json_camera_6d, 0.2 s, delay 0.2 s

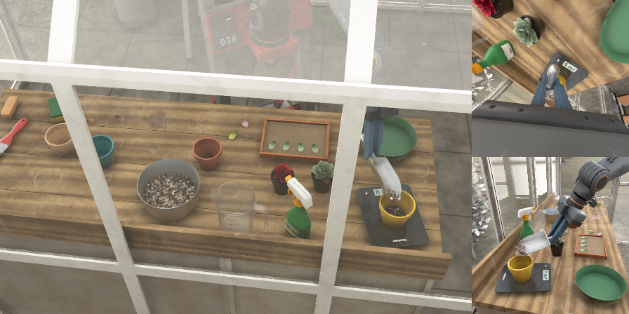R 394 -6 1752, -1 94 33, 89 -14 43, 18. Camera 1522, -4 -64 -77
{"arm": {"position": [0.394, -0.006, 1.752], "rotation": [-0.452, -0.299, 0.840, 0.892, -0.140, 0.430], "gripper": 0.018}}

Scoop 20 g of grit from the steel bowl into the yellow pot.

{"arm": {"position": [0.380, 0.002, 1.740], "rotation": [-0.605, -0.311, 0.733, 0.795, -0.174, 0.582], "gripper": 0.000}}
